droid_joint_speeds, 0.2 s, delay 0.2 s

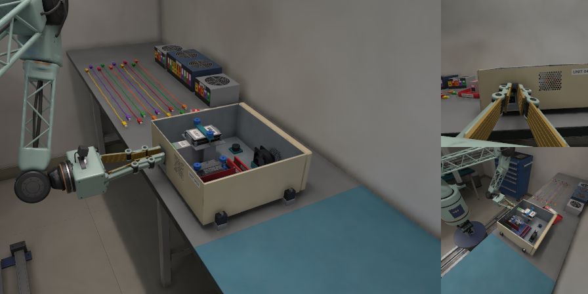R joints -57 73 138 -119 106 38, 603 359 893, 100 0 0, 0 -98 -20, 19. Torso joints 149. Base. Camera 282 -554 1512, 44 73 -52, 87 -49 5

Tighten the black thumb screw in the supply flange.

[-0.01, 0.00, -0.01, 0.01, -0.01, -1.49, 0.89, 0.000, 0.000, 0.000, 0.00]
